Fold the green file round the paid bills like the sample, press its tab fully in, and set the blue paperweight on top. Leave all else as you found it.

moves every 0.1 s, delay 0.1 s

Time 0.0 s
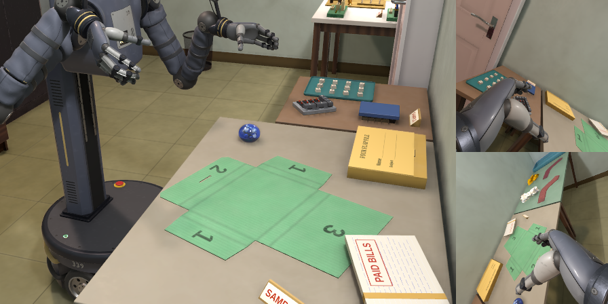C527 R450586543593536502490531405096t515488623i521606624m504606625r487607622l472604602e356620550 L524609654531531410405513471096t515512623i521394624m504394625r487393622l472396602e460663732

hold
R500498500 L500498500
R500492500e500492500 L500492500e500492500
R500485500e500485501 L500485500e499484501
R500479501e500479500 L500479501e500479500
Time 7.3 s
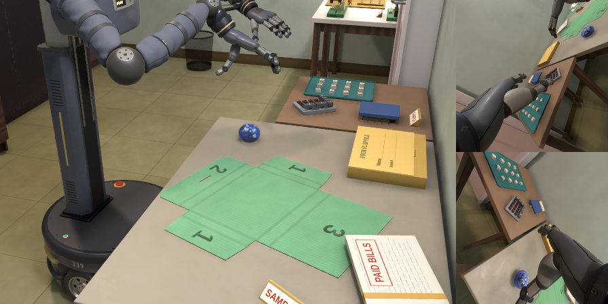C527 R515621610504594466599500514096t515464606i521630607m504630608r487631605l470623586e437599566 L537621699539589478453540579040t574412583i526361602m504354610r483363605l464383593e464581795

Lt485486493i501500500m501494494
Li499514509m500503502r500501500
Lt502502501i498536513m500527514r501516511l501505504
Lt504505503i497550504m500550512r503541516l504523511
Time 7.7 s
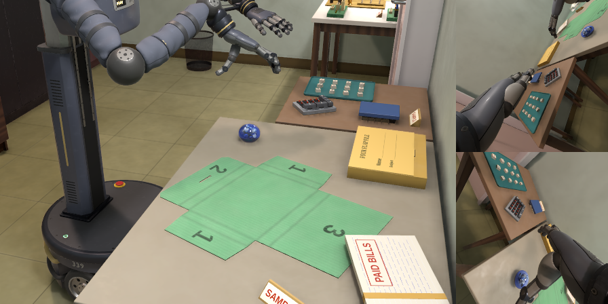C527 R515621610504594466599500514096t515464606i521630607m504630608r487631605l470623586e437599566 L537621699539589478453540579015t559399576i525377611m504359612r483361603l461382591e464581795

Li498541495m500553501r504554506l506541506
Lt504504502r503542495l506542495
Lm500514496r501523492
Li500503498m500506497r500509496
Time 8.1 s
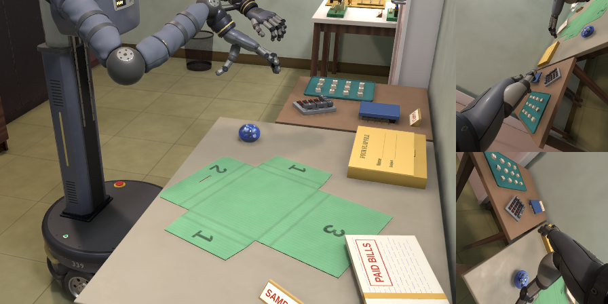C527 R515621610504594466599500514096t515464606i521630607m504630608r487631605l470623586e437599566 L537621699539589478453540579000t564404579i523418606m504412614r487418607l468429593e464581795

Ll500502498
Ll500501499 B500500499
B501500493
B503500485
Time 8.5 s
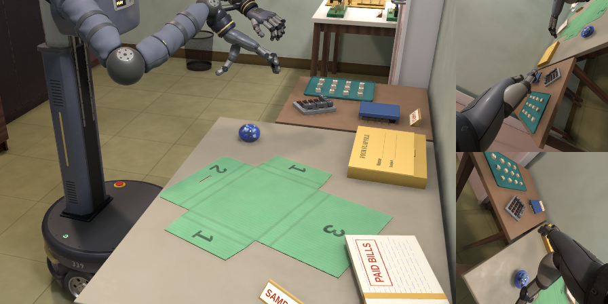C527 R514621609504594466599500513096t515464606i521630607m504630608r487631605l470623586e436599566 L537621698539589478454540579000t564404579i523420605m504415611r487422606l468431591e465581795

R500500499 B504500475
R500500498 L501500498 B505500466
L500500498 B507500458
R499500499 B508500451
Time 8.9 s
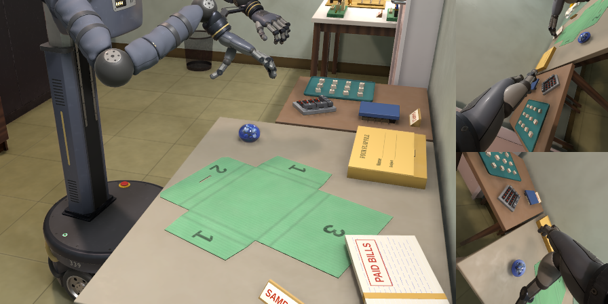C527 R509620596501594466600500503096t515464606i521630607m504630608r487631605l470623586e427599561 L541621682536589474462540583000t564404579i523420605m504415611r487422606l468431591e478581786

L500500499 B509500445
B510499438
R499500499 L500500499 B512499433
B512499429
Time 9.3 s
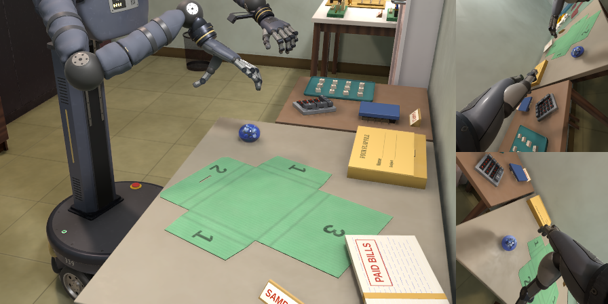C527 R495621574494594466599500485096t515464606i521630607m504630608r487631605l470623586e408599554 L543621652531589468478540589000t564404579i523420605m504415611r487422606l468431591e501581765

L500500499 B512499426
B513499422
L499499500500501499500 B513499421
B513499420
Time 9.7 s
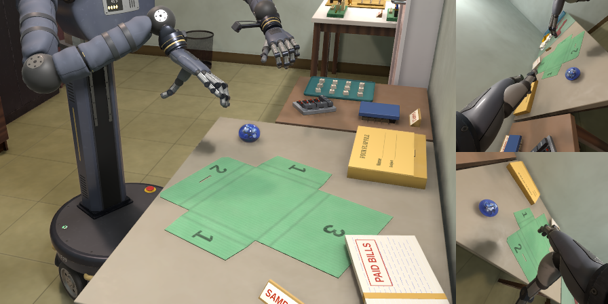C527 R473621549487594469592500462096t515464606i521630607m504630608r487631605l470623586e383599551 L537621613523589461500540592000t564404579i523420605m504415611r487422606l468431591e524581734

L500500500500500500500 B513499421
B513499422
B513499425
B512499428
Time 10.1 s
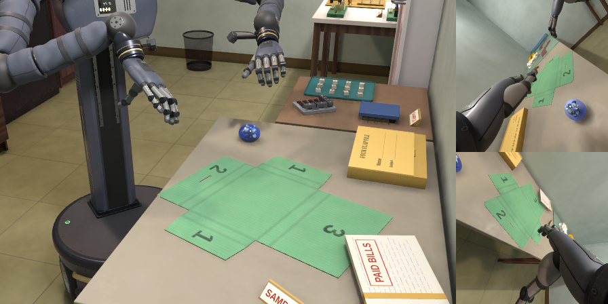C527 R444621530479594473580500441096t515464606i521630607m504630608r487631605l470623586e358599554 L523621577512589457522540589000t564404579i523420605m504415611r487422606l468431591e538581697

B511499432
B510499438
B510499444
L500499501 B509499451
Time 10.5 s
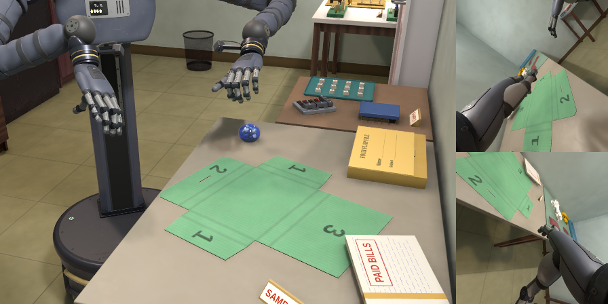C527 R419621521475594477567500426096t515464606i521630607m504630608r487631605l470623586e339599560 L505621551504589455539540583000t564404579i523420605m504415611r487422606l468431591e543581666

R501500500 B507500458
B505500467
B504500474
L501500502 B503500483
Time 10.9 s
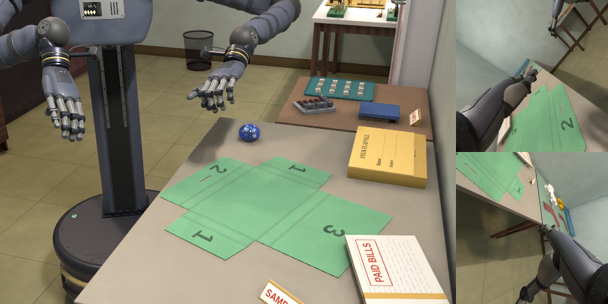C527 R404621517472594480559500419096t515464606i521630607m504630608r487631605l470623586e329599566 L493621539499589455548540578000t564404579i523420605m504415611r487422606l468431591e544581649

R502499500 B501500492
L501500501 B503500498
B510500500
B519500501
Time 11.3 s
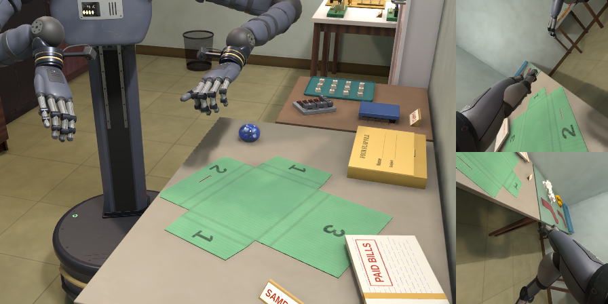C527 R403620516472594480558500418096t515464606i521630607m504630608r487631605l470623586e328599565 L491620536498589455549540577000t564404579i523420605m504415611r487422606l468431591e544580645

B528500502
R500503497500500500500 B537500502
B544500502
B551500502
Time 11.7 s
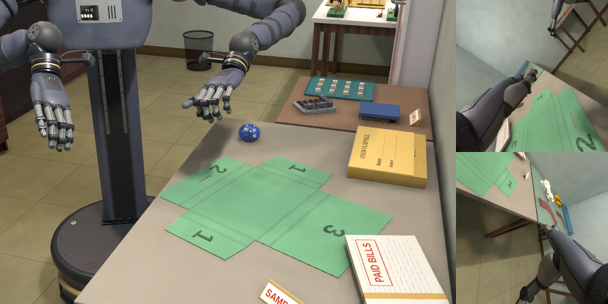C527 R405621500472594480558500418096t515464606i521630607m504630608r487631605l470623586e330599549 L494621521498589455549540577000t565404579i523420605m504415611r487422606l468431591e546580630

B556500502
B561500502
B565500502
B567500502
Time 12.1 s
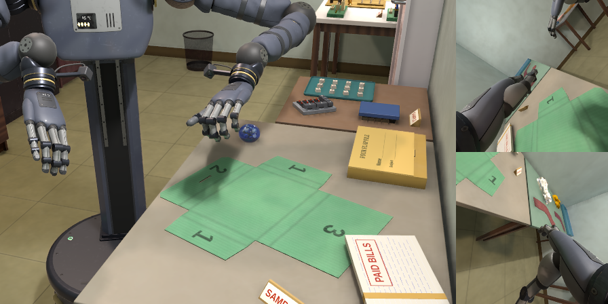C527 R410621474472594480558500419096t515464606i521630607m504630608r487631605l470623586e335599522 L498621495499589455549540578000t565404579i523420605m504415611r487422606l468431591e550580604

B567500502
B567500501
B566500501
B564500501
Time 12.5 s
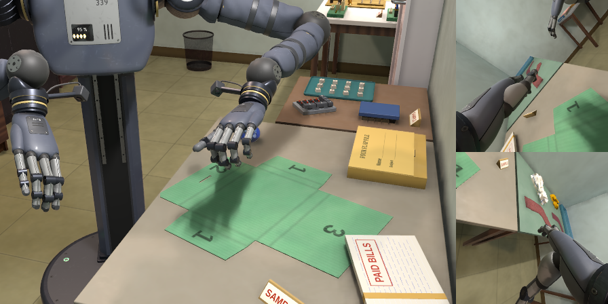C527 R415621444472594480558500419096t515464606i521630607m504630608r487631605l470623586e340599492 L503621465499589455548540578000t564404579i523420605m504415611r487422606l468431591e555580575

B560500502
R500499501 B554500502
B548500501
B541500501
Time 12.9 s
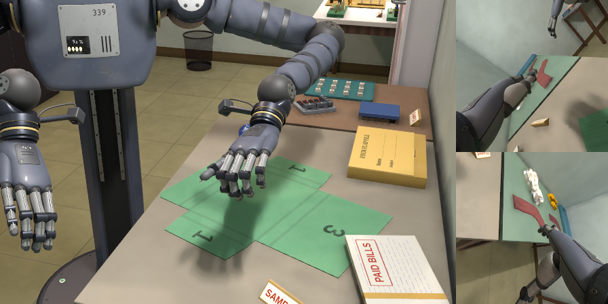C527 R419621419472594480559500419096t515464606i521630607m504630608r487631605l470623586e344599468 L508621441499589455548540578000t564404579i523420605m504415611r487422606l468431591e558580551

B533500501
B525500501
B516500500
B507500500
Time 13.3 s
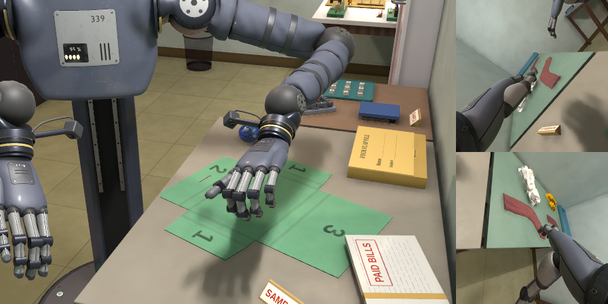C527 R421621408472594480559500419096t515464606i521630607m504630608r487631605l470623586e346599456 L510621430499589455548540578000t564404579i523420605m504415611r487422606l468431591e560580540

B502500503
B502500511
B504500522
L502501499500499500500 B505500532
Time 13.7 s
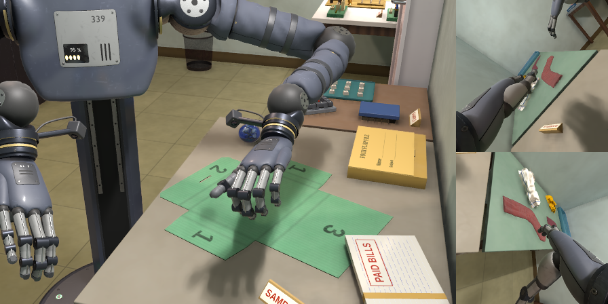C527 R426620407473594479562500421096t515464606i521630607m504630608r487631605l470623586e349599452 L514620432501589455545540580000t564404579i523420605m504415611r487422606l468431591e561580544

B507500542
R501499501 B509500551
R501499501 L500499501 B510500558
R501500500500499500500 B511501564
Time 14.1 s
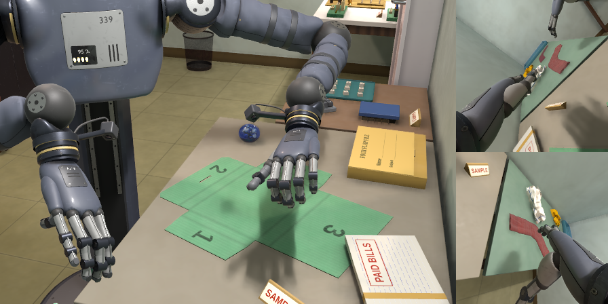C527 R449621406477594475573500432096t515464606i521630607m504630608r487631605l470623586e366599439 L532621444508589456532540586000t564404579i523420605m504415611r487422606l468431591e561581561

B512501570
R501500500 L501500501 B512501574
B512501577
L500500501 B513501578
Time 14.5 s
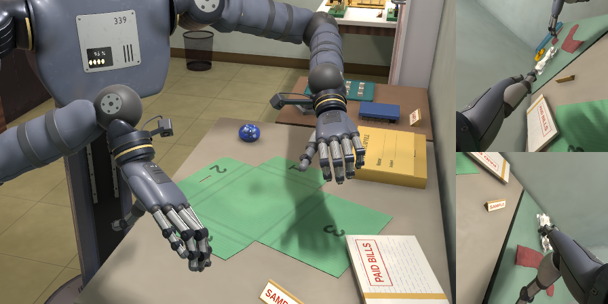C527 R482621410483594470587500450096t515464606i521630607m504630608r487631605l470623586e393599424 L554621466518589458512540591000t564404579i523420605m504415611r487422606l468431591e556580587

B514501578
B513501578
B513501576
B512501571
